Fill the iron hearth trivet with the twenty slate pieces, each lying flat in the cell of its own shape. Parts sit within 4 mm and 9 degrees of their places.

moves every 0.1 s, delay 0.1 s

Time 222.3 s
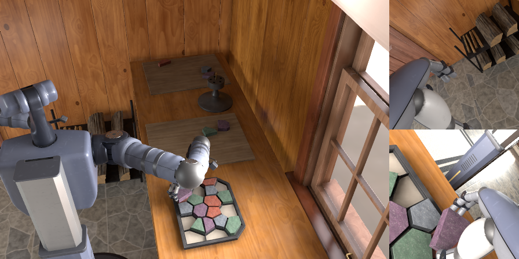C540 R494811515499600500417500444066t515505624i524586625m506587625r490542556l478542551e497725467 L343798587500600500532500405085t515503625i524403625m506403626r490460566l479461559e271739561

R510500462500512500500e482447505
R510501462499512500500e489437527
R513502453499515500500e492443536
R517502445500517500500e494462528
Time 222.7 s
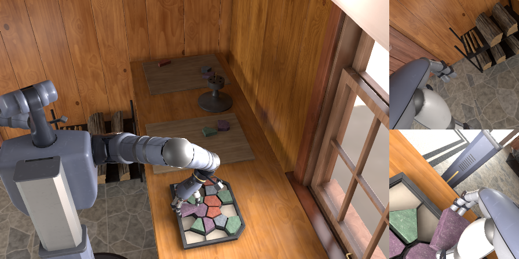C540 R498812500499600500409499458066t515505624i524586625m506587625r490542556l478542551e492707471 L343798587500600500532500405085t515503625i524403625m506403626r490460566l479461559e271739561

R516501447500516499500e496482514
R512502456500513499500e500495506
R507502471500508500500e502500503
R503501484500505500500e503502502
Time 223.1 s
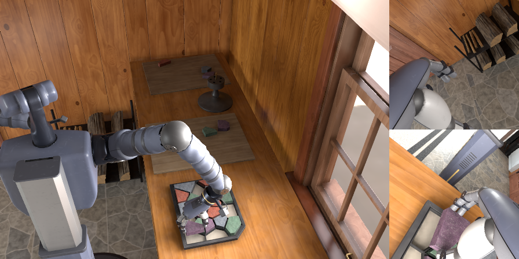C540 R504813478500600500402500480066t515505624i524586625m506587625r490542556l478542551e491697479 L343798587500600500532500405085t515503625i524403625m506403626r490460566l479461559e271739561

R501501494
R500500498499500500500
hold
hold
